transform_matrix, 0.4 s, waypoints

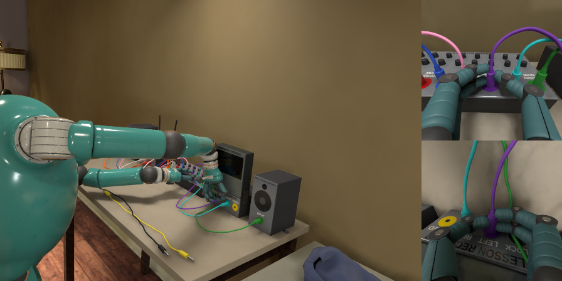R 636 -231 31, 11 -25 -96, -9 96 -26, 6, tips 0 -11 128, 12 11 129, -12 12 130. L 677 -6 73, 99 1 -16, 1 -100 -3, 6, tips 0 11 144, 12 -11 144, -12 -13 145. Base. Camera -207 -1089 554, 66 72 -22, 75 -65 9
right matrix: -0.990 -0.088 0.114 0.636 -0.114 0.962 -0.249 -0.231 -0.088 -0.259 -0.962 0.031; gripper: 0.006; thumb: 0.000 -0.011 0.128; index: 0.012 0.011 0.129; middle: -0.012 0.012 0.130
left matrix: 0.156 0.007 0.988 0.677 -0.030 -0.999 0.012 -0.006 0.987 -0.032 -0.155 0.073; gripper: 0.006; thumb: 0.000 0.011 0.144; index: 0.012 -0.011 0.144; middle: -0.012 -0.013 0.145
base: 0.000 0.000 0.000

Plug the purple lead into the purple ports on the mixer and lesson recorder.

right matrix: -0.990 -0.086 0.115 0.637 -0.112 0.962 -0.249 -0.229 -0.089 -0.260 -0.962 0.036; gripper: 0.007; thumb: 0.000 -0.015 0.129; index: 0.012 0.013 0.130; middle: -0.012 0.014 0.129
left matrix: 0.159 0.008 0.987 0.673 -0.030 -0.999 0.013 -0.005 0.987 -0.032 -0.159 0.071; gripper: 0.016; thumb: 0.000 0.013 0.139; index: 0.012 -0.019 0.143; middle: -0.012 -0.018 0.143
